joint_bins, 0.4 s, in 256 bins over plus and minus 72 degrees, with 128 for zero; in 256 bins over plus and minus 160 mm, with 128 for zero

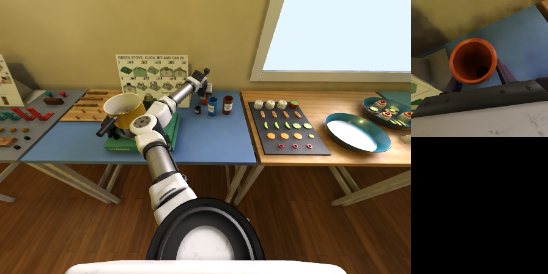R joints -37 86 86 68 112 53 -25, 1023 8 79, 66 -12 -74, -19 -98 0, 67. Torso joints 640. Base. Head 0 50. Camera 247 0 567, 64 0 -77, 0 -100 0

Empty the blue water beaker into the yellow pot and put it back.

127 129 128 130 128 129 127 196 128 128 128 128 128 128
